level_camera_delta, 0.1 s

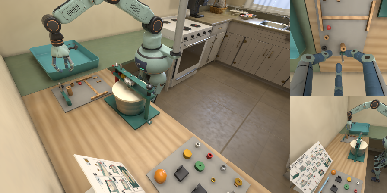R -444 478 782, 0 100 0, 22 0 -98, 39, tips 0 -27 146, 24 13 146, -24 14 146. Base. Camera 661, 5 64 76, 100 -7 0

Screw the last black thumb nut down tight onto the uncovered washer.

R452529521500500501501t500500500i500500500m500500500 B500500500
